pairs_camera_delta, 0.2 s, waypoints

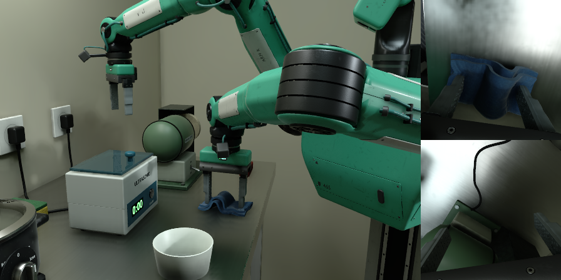R -251 -91 1063, -1 98 22, -51 -19 84, 110. L 33 140 882, -1 98 22, -96 -8 28, 69. Camera 351, 1 -98 -22

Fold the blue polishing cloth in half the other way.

R: position x=+0 y=+0 z=+0 rotation rx=+0.0 ry=+0.0 rz=+0.1 | L: position x=+0 y=+0 z=+1 grip=+16
